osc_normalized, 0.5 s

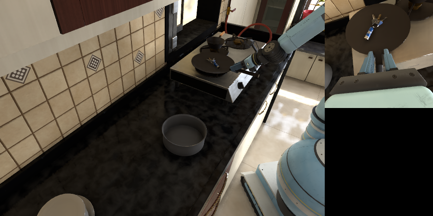R 422 486 207, 61 46 -65, 61 -79 0, 30. Camera -563 1051 825, 75 -13 -65, -17 -99 0

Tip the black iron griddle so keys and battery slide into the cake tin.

[0.020, 0.026, -0.013, 0.004, -0.009, -0.033, 0.36]
